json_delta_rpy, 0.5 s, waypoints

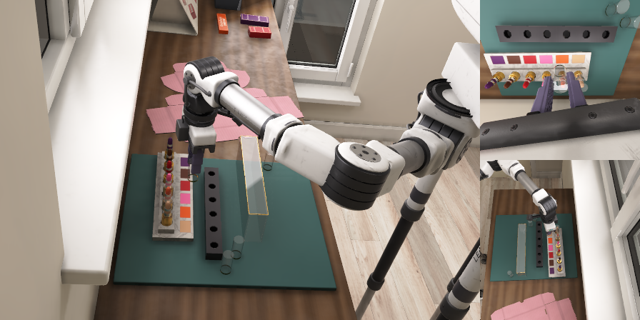R 745 -41 972, 1 1 -100, -23 97 0, 23. Base. Camera 803 848 1723, -14 -76 -63, -99 7 13

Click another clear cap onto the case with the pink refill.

{"arm": {"position": {"x": 51.6, "y": -36.8, "z": -12.4}, "rotation": {"roll": 0.0, "pitch": -0.1, "yaw": -12.0}, "grip": 0.00}}
